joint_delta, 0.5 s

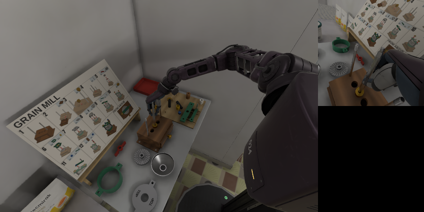R joints 19 68 -39 102 91 -37 -3, 443 -248 174, -9 37 -92, 93 36 6, 2, tips 13 28 104, 13 48 106, 5 38 53, -9 36 47, -18 35 43. Torso joints 802. Base. Camera 262 182 742, 22 -63 -74, -96 -29 -4

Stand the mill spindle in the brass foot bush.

R498498501496503502493498t501510497i501490497m500500500r500499500l500500500 B500500500
